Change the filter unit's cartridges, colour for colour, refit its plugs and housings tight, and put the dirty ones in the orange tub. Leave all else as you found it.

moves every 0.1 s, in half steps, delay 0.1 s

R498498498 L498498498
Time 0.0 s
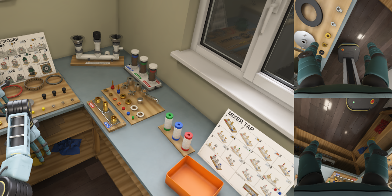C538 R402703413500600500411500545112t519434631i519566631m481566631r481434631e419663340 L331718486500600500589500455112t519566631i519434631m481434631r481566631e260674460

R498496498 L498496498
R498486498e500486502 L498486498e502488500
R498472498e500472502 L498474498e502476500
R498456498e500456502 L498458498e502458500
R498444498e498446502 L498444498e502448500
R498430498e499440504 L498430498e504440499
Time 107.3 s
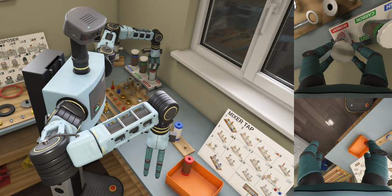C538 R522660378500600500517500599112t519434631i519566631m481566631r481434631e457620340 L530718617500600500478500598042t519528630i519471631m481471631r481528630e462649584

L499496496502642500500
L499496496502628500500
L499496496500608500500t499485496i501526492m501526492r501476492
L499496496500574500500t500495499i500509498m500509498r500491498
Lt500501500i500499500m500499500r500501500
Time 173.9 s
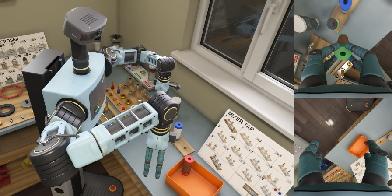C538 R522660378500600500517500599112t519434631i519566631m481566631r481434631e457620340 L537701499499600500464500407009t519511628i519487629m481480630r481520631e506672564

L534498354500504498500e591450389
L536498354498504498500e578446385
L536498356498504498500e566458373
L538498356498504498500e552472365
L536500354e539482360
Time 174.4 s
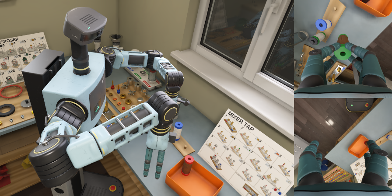C538 R522660378500600500517500599112t519434631i519566631m481566631r481434631e457620340 L544701473500600501462501408009t519511628i519487629m481480630r481520631e525664541

L536500354496504499500
L536500354496504499500
L536500356496504499500
L536502356496504499500
L534516366496504499500
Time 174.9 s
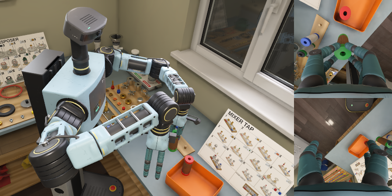C538 R522660378500600500517500599112t519434631i519566631m481566631r481434631e457620340 L552701444500600501460501409009t519511628i519487629m481480630r481520631e530660512

L531534381496504499500
L522548417
L512554451
L505542481
L503526495
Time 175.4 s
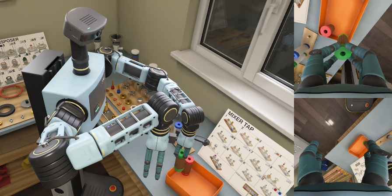C538 R522661377500600500517500599112t519434631i519566631m481566631r481434631e457620340 L558707420500600501457501410009t519511628i519487629m481480630r481520631e525658488

hold
hold
hold
hold
hold
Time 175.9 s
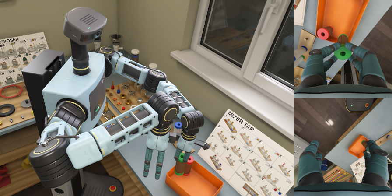C538 R522660378500600500517500599112t519434631i519566631m481566631r481434631e457620340 L559710419500600500457500410009t519511628i519487629m481480630r481520631e524660487

hold
L497498505
L497498505
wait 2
L497512505
L497528505
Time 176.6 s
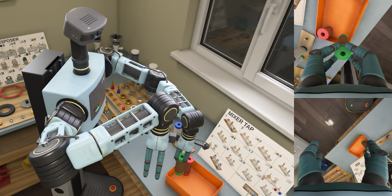C538 R522660378500600500517500599112t519434631i519566631m481566631r481434631e457620340 L559710419500600500457500410009t519511628i519487629m481480630r481520631e524660488

L498558502
L498578502e492530489
L498588502e490534488
L498582502e489530486
L498564502500500500500
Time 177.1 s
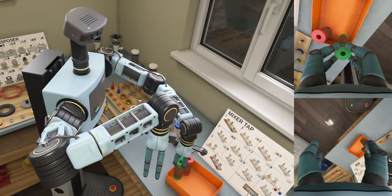C538 R522660378500600500517500599112t519434631i519566631m481566631r481434631e457620340 L559721419500600500457500410009t519511628i519487629m481480630r481520631e523665487

L499546504
L499532504
L496524503
L496514503
hold
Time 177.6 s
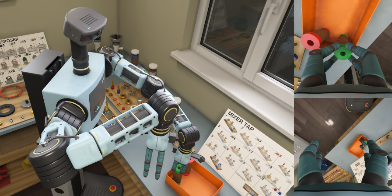C538 R522660378500600500517500599112t519434631i519566631m481566631r481434631e457620340 L559731419500600500457500410009t519511628i519487629m481480630r481520631e521669486

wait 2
Lt499489495i500522488m500529486r500470485
L498498502t499500499i500508496m500516494r500483493
L498496502t499512503i500492501m500499500r500501499
L498492502t499516503i500485502m500492500r500507500
L498480502t499516503i500483503m500491501r500507500
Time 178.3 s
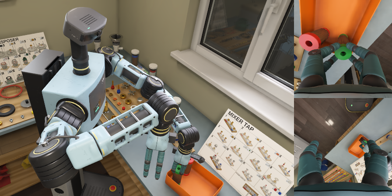C538 R522660378500600500517500599112t519434631i519566631m481566631r481434631e457620340 L559732419500600500457500410016t519517629i519485629m481479630r481523631e521669485

L497464505i500485502m500492500r500507500
L496438513t500503500i500494500m500497500r500503500
L496420525t500499500i500499500
L496418558i500502500m500501500r500499500
L493432590i500502500e537482601
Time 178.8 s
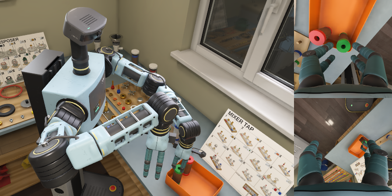C538 R522660378500600500517500599112t519434631i519566631m481566631r481434631e457620340 L558722420500600500457500410043t518529631i519470631m481471631r481529631e523666488

L492456619
L490476635
L488492642
L488498644
L488500644
